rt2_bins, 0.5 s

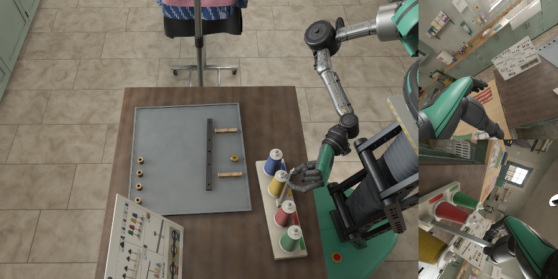R 436 72 198, 93 -5 -38, 6 100 2, 6, tips 9 35 124, 22 56 125, 9 56 124, -10 42 56, -22 41 52. L 413 502 565, 1 1 -100, -100 0 -1, 96, tips 15 12 123, 21 -106 124, 4 -106 125, -13 -107 122, -28 -104 102. Base. Camera 730 469 1109, -9 -53 -84, -98 18 -1

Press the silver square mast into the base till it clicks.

0 128 128 139 128 128 128 255 128 128 128 128 128 128 128 128 128 128 128 128 128 128 128 128 128 128 128 128 128 0 128 128 128 128 128 128 128 128 128 128 128 128 128 128 128 128 128 128
